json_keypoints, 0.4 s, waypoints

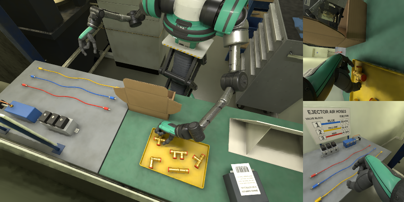R 419 -421 199, 37 44 -82, 77 -64 0, 25, tips 15 19 125, 15 74 126, 6 43 74, -10 41 66, -21 39 59. L 580 171 35, 50 -25 -83, 43 90 -1, 36, tips 15 -12 124, 15 -82 125, 6 -44 74, -10 -40 66, -22 -39 60. Base. Camera 817 303 783, -44 -33 -84, -55 83 -3
{"right": {"points": [374.6, -473.1, 297.3, 401.4, -406.2, 198.9, 435.6, -434.8, 198.8], "thumb": [15.0, 19.2, 124.6], "index": [15.0, 74.4, 125.8], "middle": [6.2, 43.4, 74.2], "ring": [-9.6, 40.6, 65.7], "little": [-21.1, 39.3, 59.4]}, "left": {"points": [520.0, 201.1, 134.2, 592.3, 196.7, 34.5, 568.1, 146.0, 35.1], "thumb": [15.2, -11.5, 124.5], "index": [15.3, -81.8, 125.4], "middle": [6.3, -43.6, 74.4], "ring": [-9.6, -40.2, 66.4], "little": [-21.5, -39.3, 59.7]}, "base": [0.0, 0.0, 0.000]}

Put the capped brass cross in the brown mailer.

{"right": {"points": [374.9, -474.2, 297.0, 401.8, -407.4, 198.6, 435.8, -435.8, 198.5], "thumb": [15.0, 19.3, 124.6], "index": [14.9, 74.1, 125.8], "middle": [6.1, 43.9, 73.7], "ring": [-9.6, 40.6, 65.1], "little": [-21.7, 40.1, 58.8]}, "left": {"points": [525.1, 196.7, 112.0, 597.6, 192.8, 12.4, 573.5, 142.1, 12.7], "thumb": [15.3, -11.0, 124.6], "index": [15.1, -81.2, 125.6], "middle": [6.0, -43.6, 75.0], "ring": [-9.7, -39.6, 65.9], "little": [-21.4, -39.4, 59.7]}, "base": [0.0, -0.1, 0.000]}
